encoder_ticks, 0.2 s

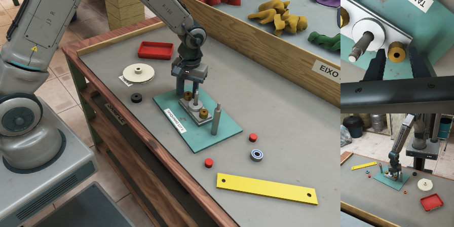R joints 4 36 -14 104 12 41 135, 551 -127 74, 0 0 -100, -36 93 0, 37. Torso joints 493. Base. Camera 15 -579 661, 50 51 -70, 71 -70 0
2096,2453,1894,3232,2183,2520,3581,37,493,0,0,2048

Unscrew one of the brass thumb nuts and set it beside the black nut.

2096,2453,1893,3233,2183,2519,3586,37,493,0,0,2048
